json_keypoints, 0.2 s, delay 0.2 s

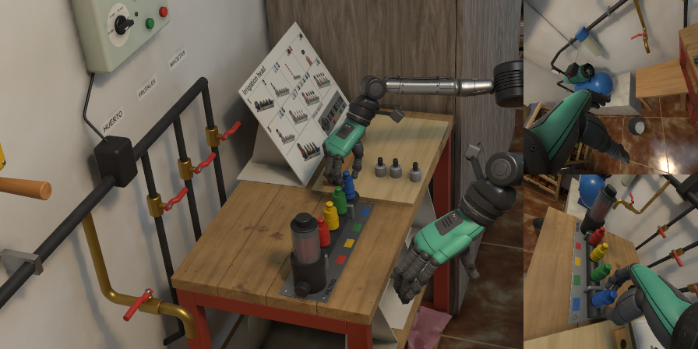R 535 -341 855, 0 -2 -100, 80 60 -1, 32, tips 15 23 124, 24 70 126, 6 70 125, -10 40 65, -21 39 58. L 427 305 1075, 0 0 -100, -99 -17 0, 96, tips 15 12 123, 21 -106 124, 4 -106 125, -13 -107 122, -28 -104 102. Base. Camera 594 1346 1970, 7 -84 -54, -99 -1 -11
{"right": {"points": [534.8, -339.3, 974.9, 514.4, -356.9, 855.1, 556.0, -325.8, 854.7], "thumb": [14.8, 23.4, 124.0], "index": [23.8, 70.2, 125.7], "middle": [5.8, 70.5, 124.9], "ring": [-9.7, 39.8, 65.0], "little": [-21.5, 39.3, 58.3]}, "left": {"points": [427.8, 304.3, 1195.4, 370.2, 295.2, 1075.6, 484.6, 314.4, 1075.3], "thumb": [15.1, 12.0, 123.1], "index": [21.1, -105.7, 124.2], "middle": [4.0, -106.2, 125.3], "ring": [-12.5, -106.9, 121.5], "little": [-28.1, -104.4, 102.2]}, "base": [0.0, 0.0, 0.000]}

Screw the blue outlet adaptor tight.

{"right": {"points": [533.8, -342.0, 975.9, 532.0, -367.3, 855.7, 541.4, -316.2, 856.1], "thumb": [15.0, 23.5, 124.0], "index": [23.7, 70.1, 125.7], "ring": [-9.7, 40.1, 65.1], "little": [-21.2, 39.3, 59.7]}, "left": {"points": [428.2, 304.5, 1195.0, 370.4, 295.3, 1075.2, 484.8, 314.5, 1074.7]}}
